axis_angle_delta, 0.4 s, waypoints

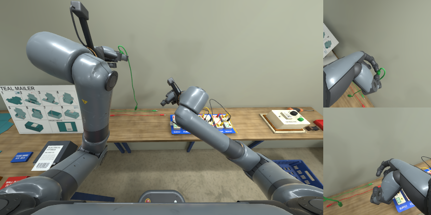R 524 -17 243, 26 67 -70, 85 -50 -17, 19, tips 17 22 107, 26 71 109, 6 44 75, -13 40 67. L 534 138 452, 66 -65 -38, -62 -75 21, 0, tips 17 -36 108, 25 -57 109, 6 -45 63, -14 -43 56. Base. Head 0 48. Camera 129 1 622, 67 0 -74, 0 -100 0

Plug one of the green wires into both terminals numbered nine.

right position: 0.0 -0.2 0.0; rotation: 0.76 -0.65 -0.11 0.1; gripper: 1.9; thumb: 0.0 0.0 0.0; index: 0.0 0.0 0.0; middle: 0.0 -0.1 0.0; ring: 0.0 0.0 0.0
left position: 0.0 -0.2 0.0; rotation: 0.77 -0.03 0.63 0.1; thumb: 0.3 -1.3 -0.8; index: -0.1 1.2 -0.8; middle: 0.0 0.0 0.0; ring: 0.0 0.0 0.0
base: 0.0 0.0 5.5
